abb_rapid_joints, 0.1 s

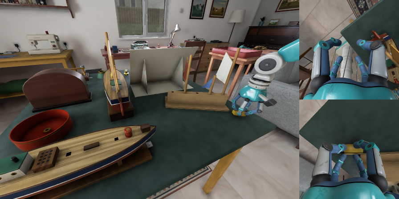R joints 38 92 -83 92 95 -42 0, 309 -595 28, 1 -1 -100, 99 13 1, 25, tips 0 -17 119, 23 0 122, 0 22 123, -19 0 121. L joints 56 82 -73 132 -103 73 69, 321 330 146, 0 0 -100, 100 8 0, 53, tips 0 33 123, 33 0 123, 0 -34 123, -33 0 123. Torso joints 484. Base. Head -28 32. Camera 156 -42 339, 75 -40 -53, -47 -88 0
T_ROB_R: MoveAbsJ [38.0,92.2,-82.6,91.9,94.6,-42.3,-0.1], vmax, fine, tool0;
T_ROB_R: g_MoveTo 25.4;
T_ROB_R: Set_thumb [0.0,-16.8,119.1];
T_ROB_R: Set_index [22.8,0.0,122.3];
T_ROB_R: Set_middle [0.0,22.0,122.6];
T_ROB_R: Set_ring [-18.5,0.0,120.9];
T_ROB_L: MoveAbsJ [55.7,82.3,-72.6,132.0,-103.2,72.8,68.6], vmax, fine, tool0;
T_ROB_L: g_MoveTo 53.4;
T_ROB_L: Set_thumb [0.0,33.1,122.9];
T_ROB_L: Set_index [33.0,0.0,122.8];
T_ROB_L: Set_middle [0.0,-33.7,123.5];
T_ROB_L: Set_ring [-33.3,0.0,123.2];
Set_torso [483.6];
Set_base [0.0,0.0,0.0];
Set_head [-27.9,32.0];

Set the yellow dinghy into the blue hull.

T_ROB_R: MoveAbsJ [39.7,96.9,-80.8,96.5,95.6,-45.6,-0.6], vmax, fine, tool0;
T_ROB_R: g_MoveTo 10.4;
T_ROB_R: Set_thumb [0.0,-2.8,111.1];
T_ROB_R: Set_index [-8.2,0.0,102.3];
T_ROB_R: Set_middle [0.0,-9.0,101.6];
T_ROB_R: Set_ring [7.5,0.0,102.9];
T_ROB_L: g_MoveTo 53.3;
T_ROB_L: Set_index [32.9,0.0,122.7];
T_ROB_L: Set_middle [0.0,-33.6,123.5];
T_ROB_L: Set_ring [-33.0,0.0,122.9];
Set_base [0.2,0.0,0.0];
